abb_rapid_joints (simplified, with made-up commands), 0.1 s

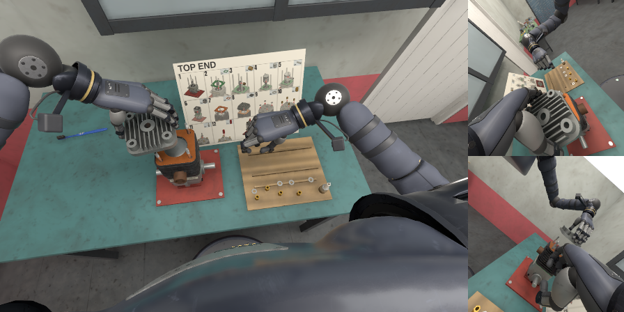R joints 1 43 -13 117 98 -72 -65, 360 -142 214, 0 42 -91, 1 91 42, 16, tips 17 25 107, 17 69 108, 6 43 74, -10 40 66, -21 39 59. L joints 54 43 -52 112 90 -79 -32, 441 97 303, -1 1 -100, 2 100 1, 96, tips 15 10 123, 21 -111 120, 4 -110 125, -12 -110 121, -28 -103 103. Torso joints 769. Base. Head -16 63. Camera 112 -17 732, 43 -12 -89, -27 -96 0
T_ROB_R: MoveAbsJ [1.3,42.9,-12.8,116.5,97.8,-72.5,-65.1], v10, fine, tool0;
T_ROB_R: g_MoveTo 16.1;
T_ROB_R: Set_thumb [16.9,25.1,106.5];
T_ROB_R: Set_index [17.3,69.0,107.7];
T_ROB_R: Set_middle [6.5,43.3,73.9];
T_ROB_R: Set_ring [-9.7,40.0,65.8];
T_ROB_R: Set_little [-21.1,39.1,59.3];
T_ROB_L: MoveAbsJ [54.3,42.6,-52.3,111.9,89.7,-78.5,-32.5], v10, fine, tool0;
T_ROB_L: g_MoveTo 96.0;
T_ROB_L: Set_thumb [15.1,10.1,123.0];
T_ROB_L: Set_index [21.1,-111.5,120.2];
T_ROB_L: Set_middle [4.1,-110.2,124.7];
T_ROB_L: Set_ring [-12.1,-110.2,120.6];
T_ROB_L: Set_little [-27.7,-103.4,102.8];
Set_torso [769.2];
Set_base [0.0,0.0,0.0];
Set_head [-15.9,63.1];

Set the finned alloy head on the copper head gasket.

T_ROB_R: MoveAbsJ [1.2,42.9,-12.8,116.7,97.8,-72.4,-65.0], v10, fine, tool0;
T_ROB_R: Set_thumb [17.6,25.1,106.6];
T_ROB_R: Set_index [17.1,69.4,107.5];
T_ROB_R: Set_middle [6.5,43.3,74.0];
T_ROB_R: Set_little [-20.9,39.0,59.4];
T_ROB_L: MoveAbsJ [54.8,37.3,-54.7,109.8,88.9,-79.3,-35.7], v300, fine, tool0;
T_ROB_L: g_MoveTo 91.3;
T_ROB_L: Set_thumb [9.1,-27.9,123.0];
T_ROB_L: Set_index [21.1,-84.0,126.2];
T_ROB_L: Set_middle [5.1,-86.7,126.2];
T_ROB_L: Set_ring [-10.9,-93.3,124.6];
T_ROB_L: Set_little [-28.5,-103.1,102.9];
Set_head [-16.0,63.1];
